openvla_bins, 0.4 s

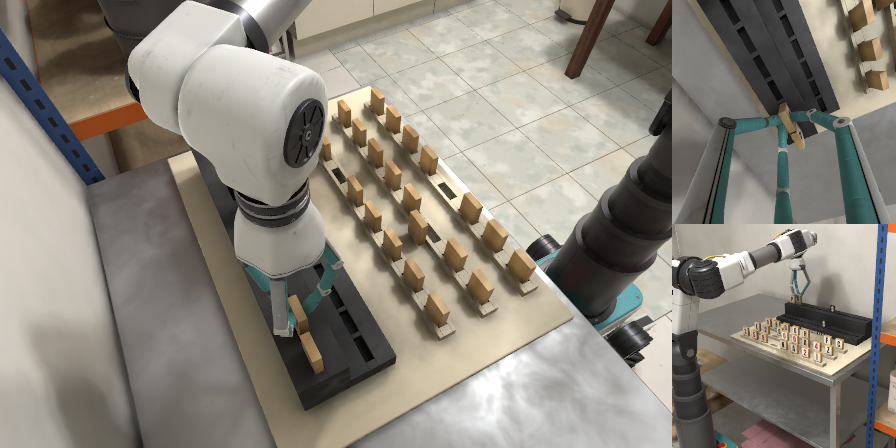R -52 107 530, 0 62 79, 85 42 -32, 6, tips 0 -7 198, 14 8 199, -4 0 198. Base. Camera 1457, -5 -58 -81

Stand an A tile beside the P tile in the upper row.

128 132 133 128 128 128 0 128 128 128 128 128 128 128 128 128 128 128 128
